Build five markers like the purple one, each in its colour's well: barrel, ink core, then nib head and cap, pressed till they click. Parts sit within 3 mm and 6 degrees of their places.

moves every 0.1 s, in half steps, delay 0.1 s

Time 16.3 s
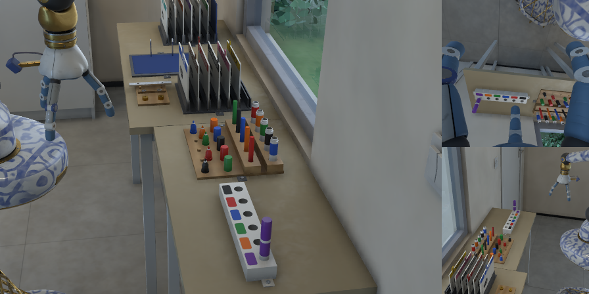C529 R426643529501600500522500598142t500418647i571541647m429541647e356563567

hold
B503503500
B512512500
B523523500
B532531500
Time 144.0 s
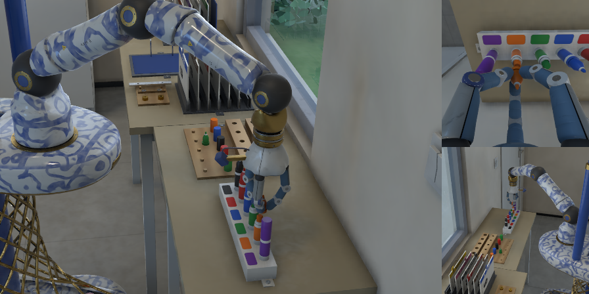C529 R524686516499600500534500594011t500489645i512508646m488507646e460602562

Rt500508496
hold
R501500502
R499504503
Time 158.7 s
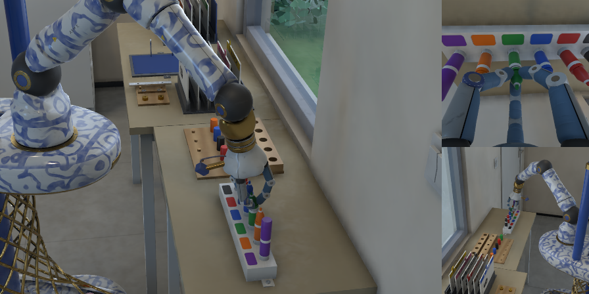C529 R520692529517598510532485594010t500489645i511507646m488507646e451589565

R505516502496502522500
R501524502
R500530500
R500536500t500518489i474484480m527484480
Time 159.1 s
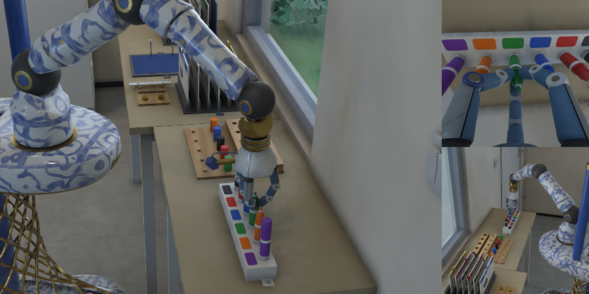C529 R521693529504600508534491594010t500490644i511508645m488507646e458596566

R498532501
R498528501
R498508501
R498490501
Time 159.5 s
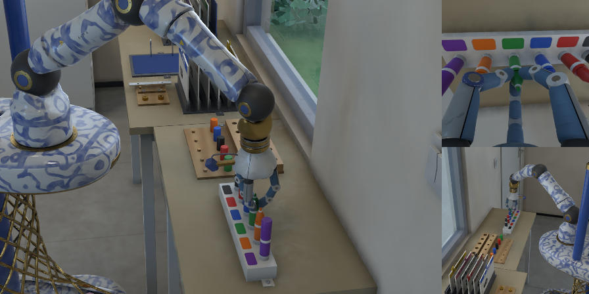C529 R521693529505600508534491594009t500490644i511507645m488507645e458596566

R500486500
hold
R500496500
hold
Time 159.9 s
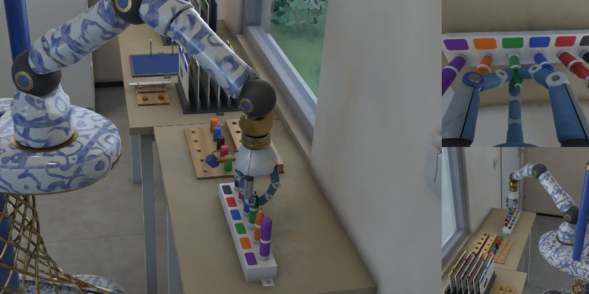C529 R521692529504600508534492594009t500490644i512507645m487506646e457596567

hold
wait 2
R500506500t500509495i485492491m515492491
R499512498t500501500i499500500m501500500
Rt500499500i501500500m499500500
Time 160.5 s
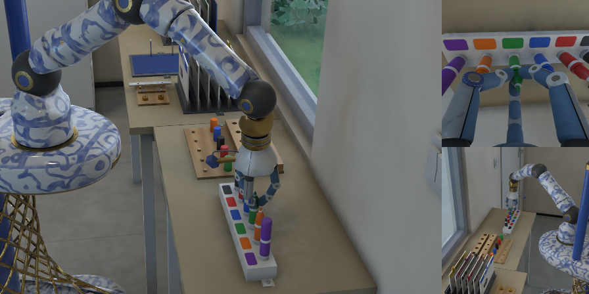C529 R521693529504600508534492594011t500489645i512507646m486507646e458596566

R499500498t500499500i501500500m499501500
R500482500t500498499i501500499m499500499
R501460502t500498499i502501499m498501499
R499436507498506501500t500489501i508505500m493505500
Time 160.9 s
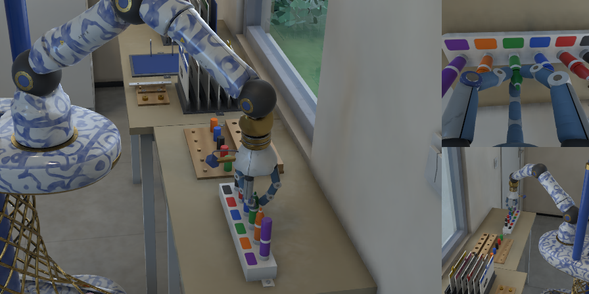C529 R521690529504600508534492594015t500487644i514508646m484508646e457595566

R496426518498512501500t500487502i510506501m491506501
R490440550498514501500t500489502m493505501
R483466584499516503500e475458559
R482492602499516503500e476462565
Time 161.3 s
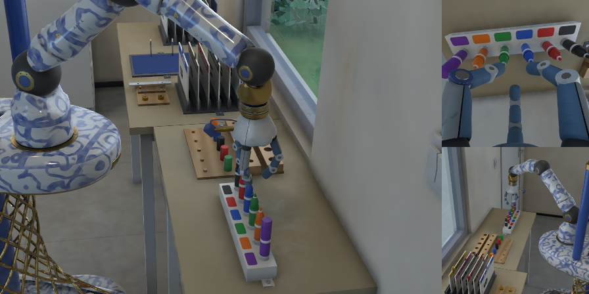C529 R519677537504600506543493590037t500474646i523513646m477513647e452588572

R481510605499516503500t500499500e475470561
R479516606499516503500
R479518606498516501500
R479518606498516501500
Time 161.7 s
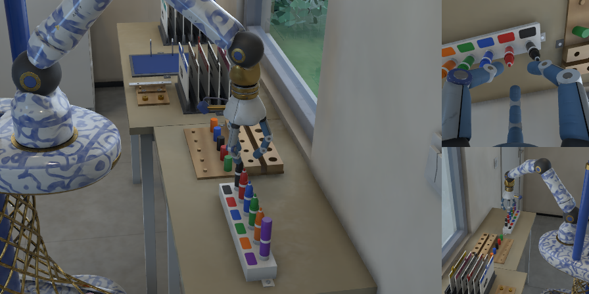C529 R515679561504600504554494584039t500473646i524514647m476514647e447581585

R479518606499516503500
R481516605499518503500
R480518603499516503500
R478518604499516503500
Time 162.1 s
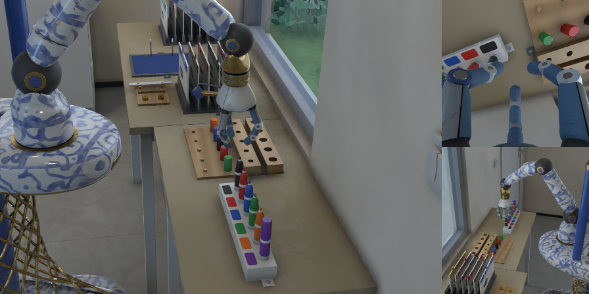C529 R511683587503600502566496575039t500473646i524514647m476514647e441577599

R478518604499516503500
R481516605500516500500e489502551
R481518605501516502500
R479518606499516503500
